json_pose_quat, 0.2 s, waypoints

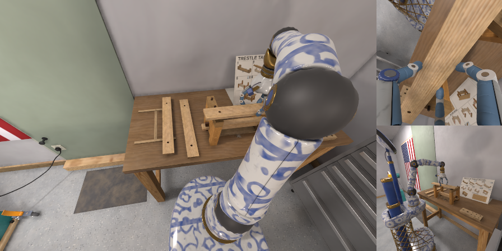R 415 -206 233, 0 -1 -100, 100 0 0, 71, tips 0 -45 147, 36 23 146, -36 23 146. Base. Camera 16 140 642, 63 -9 -77, -14 -99 0
{"arm": {"position": [0.415, -0.206, 0.233], "rotation": [0.002, 0.708, 0.706, -0.006], "gripper": 0.071, "thumb": [0.000, -0.045, 0.147], "index": [0.036, 0.023, 0.146], "middle": [-0.036, 0.023, 0.146]}, "base": [0.000, 0.000, 0.000]}

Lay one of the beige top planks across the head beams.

{"arm": {"position": [0.415, -0.205, 0.230], "gripper": 0.056, "thumb": [0.000, -0.025, 0.142], "index": [0.032, 0.010, 0.144], "middle": [-0.031, 0.009, 0.144]}}
